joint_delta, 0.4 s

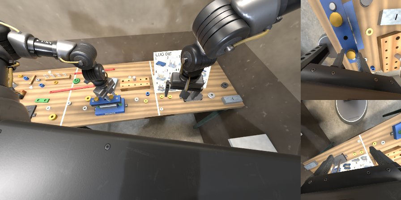R joints 121 11 -112 131 -58 13 -152, 374 -96 298, 0 0 -100, 0 100 0, 110. L joints 95 45 -116 124 -67 -8 58, 410 290 148, -1 -3 -100, 95 -32 0, 37. Torso joints 873. Base. Camera 115 8 700, 48 6 -88, 12 -99 0

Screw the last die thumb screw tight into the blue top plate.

R502501501500500503500500 L509497492503505503528500 T498 B500500500
